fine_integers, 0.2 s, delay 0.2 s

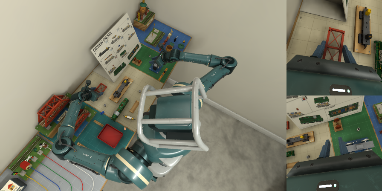R 389 -413 147, 64 9 -76, 14 -99 0, 27. L 544 -17 40, 9 -68 -73, -99 -13 0, 55. Base. Camera 71 231 1057, 19 -39 -90, -77 -63 11
38924,-41264,14726,-28958,-1967,-10691,2734,54364,-1686,3972,19169,-16754,7559,5479,0,0,0

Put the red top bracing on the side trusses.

38922,-41260,14725,-28959,-1967,-10688,2734,54354,-1677,6564,19168,-16746,7543,4870,-6,22,1
